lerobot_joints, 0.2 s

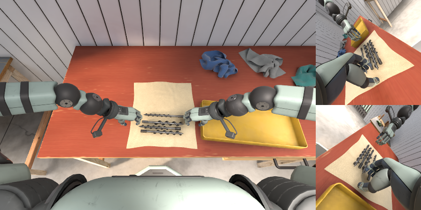R joints 105 62 49 129 28 -1 -111, 353 -150 915, -1 0 -100, 18 98 0, 35, tips 12 15 105, 18 63 105, 3 63 105, -10 64 102. L joints 99 55 57 130 30 3 -106, 353 113 918, 0 0 -100, -16 99 0, 37, tips 13 -15 104, 18 -64 106, 3 -64 105, -10 -64 103. Torso joints 800. Base. Head 0 62. Camera 130 3 1513, 46 0 -89, 0 -100 0
{"right_j1.pos": 105.1, "right_j2.pos": 61.8, "right_j3.pos": 48.7, "right_j4.pos": 129.2, "right_j5.pos": 28.2, "right_j6.pos": -1.1, "right_j7.pos": -111.0, "right_grip.pos": 44, "right_thumb_x.pos": 12.2, "right_thumb_y.pos": 15.3, "right_thumb_z.pos": 104.6, "right_index_x.pos": 17.8, "right_index_y.pos": 63.3, "right_index_z.pos": 105.4, "right_middle_x.pos": 3.1, "right_middle_y.pos": 63.2, "right_middle_z.pos": 105.3, "right_ring_x.pos": -10.4, "right_ring_y.pos": 63.8, "right_ring_z.pos": 101.7, "left_j1.pos": 99.2, "left_j2.pos": 55.4, "left_j3.pos": 56.8, "left_j4.pos": 129.5, "left_j5.pos": 30.0, "left_j6.pos": 3.3, "left_j7.pos": -105.7, "left_grip.pos": 45, "left_thumb_x.pos": 12.8, "left_thumb_y.pos": -14.7, "left_thumb_z.pos": 104.3, "left_index_x.pos": 17.7, "left_index_y.pos": -63.6, "left_index_z.pos": 105.6, "left_middle_x.pos": 3.1, "left_middle_y.pos": -63.9, "left_middle_z.pos": 105.1, "left_ring_x.pos": -10.3, "left_ring_y.pos": -64.0, "left_ring_z.pos": 102.5, "t1.pos": 800.2, "forward.pos": 0.0, "left.pos": 0.0, "turn_left.pos": 0.0, "pan.pos": 0.1, "tilt.pos": 62.0}

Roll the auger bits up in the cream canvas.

{"right_j1.pos": 105.3, "right_j2.pos": 62.4, "right_j3.pos": 48.6, "right_j4.pos": 130.0, "right_j5.pos": 28.3, "right_j6.pos": -0.6, "right_j7.pos": -111.0, "right_grip.pos": 44, "right_thumb_x.pos": 12.4, "right_thumb_y.pos": 15.0, "right_thumb_z.pos": 104.6, "right_index_x.pos": 17.8, "right_index_y.pos": 63.4, "right_index_z.pos": 105.4, "right_middle_x.pos": 3.1, "right_middle_y.pos": 63.3, "right_middle_z.pos": 105.2, "right_ring_x.pos": -10.4, "right_ring_y.pos": 63.8, "right_ring_z.pos": 101.7, "left_j1.pos": 99.4, "left_j2.pos": 55.8, "left_j3.pos": 56.8, "left_j4.pos": 130.4, "left_j5.pos": 30.1, "left_j6.pos": 3.9, "left_j7.pos": -105.7, "left_grip.pos": 45, "left_thumb_x.pos": 12.8, "left_thumb_y.pos": -15.1, "left_thumb_z.pos": 104.4, "left_index_x.pos": 17.7, "left_index_y.pos": -63.5, "left_index_z.pos": 104.8, "left_middle_x.pos": 3.2, "left_middle_y.pos": -64.0, "left_middle_z.pos": 105.0, "left_ring_x.pos": -10.3, "left_ring_y.pos": -64.2, "left_ring_z.pos": 102.5, "t1.pos": 800.2, "forward.pos": -38.2, "left.pos": -7.6, "turn_left.pos": 0.0, "pan.pos": 0.2, "tilt.pos": 61.9}
